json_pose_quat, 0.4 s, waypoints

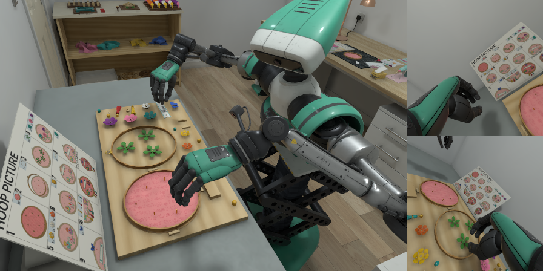R 502 -150 985, 16 15 -98, 71 67 22, 16, tips 15 31 124, 23 62 125, 6 62 125, -10 40 66, -22 39 59. L 512 347 1055, 40 5 -92, -91 -12 -40, 12, tips 15 -33 125, 21 -60 125, 4 -60 126, -12 -61 122, -28 -63 109. Base. Camera 583 724 1504, -21 -76 -61, -97 22 6
{"right": {"position": [0.502, -0.150, 0.985], "rotation": [0.043, 0.392, 0.914, 0.100], "gripper": 0.016, "thumb": [0.015, 0.031, 0.124], "index": [0.023, 0.062, 0.125], "middle": [0.006, 0.062, 0.125], "ring": [-0.010, 0.040, 0.066], "little": [-0.022, 0.039, 0.059]}, "left": {"position": [0.512, 0.347, 1.055], "rotation": [0.152, -0.736, 0.645, -0.137], "gripper": 0.012, "thumb": [0.015, -0.033, 0.125], "index": [0.021, -0.060, 0.125], "middle": [0.004, -0.060, 0.126], "ring": [-0.012, -0.061, 0.122], "little": [-0.028, -0.063, 0.109]}, "base": [0.000, 0.000, 0.000]}

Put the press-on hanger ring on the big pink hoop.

{"right": {"position": [0.500, -0.151, 0.879], "index": [0.023, 0.063, 0.125], "little": [-0.021, 0.039, 0.060]}, "left": {"position": [0.512, 0.347, 1.056], "index": [0.021, -0.060, 0.126], "little": [-0.027, -0.063, 0.109]}}
